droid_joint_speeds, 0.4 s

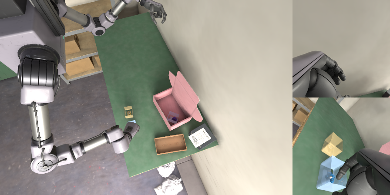R joints -32 40 112 72 -45 -76, 285 -338 54, 22 0 -98, 39 92 9, 13, tips 15 27 124, 22 66 125, 5 43 74, -11 40 66, -27 37 60. L joints 27 17 105 57 -79 36, 600 188 391, 0 -81 -59, -100 0 0, 31, tips 15 -24 124, 23 -70 125, 5 -70 125, -11 -40 66, -27 -37 59. Torso joints 634. Base. Camera 332 -619 1057, 8 44 -90, 97 -25 -3

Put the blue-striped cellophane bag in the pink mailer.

[0.01, -0.03, -0.03, 0.00, -0.01, -0.03, 0.86, 0.000, 0.000, 0.000, 0.000, 0.000, 0.000, 0.000, 0.000, 0.000, 0.000, 0.000, 0.000, 0.000, 0.000, 0.000, 0.00, 0.00, 0.00, 0.00, 0.00, 0.00, 0.68, 0.000, 0.000, 0.000, 0.000, 0.000, 0.000, 0.000, 0.000, 0.000, 0.000, 0.000, 0.000, 0.000, 0.000, 0.000, 0.000, 0.000, 0.000, 0.000]
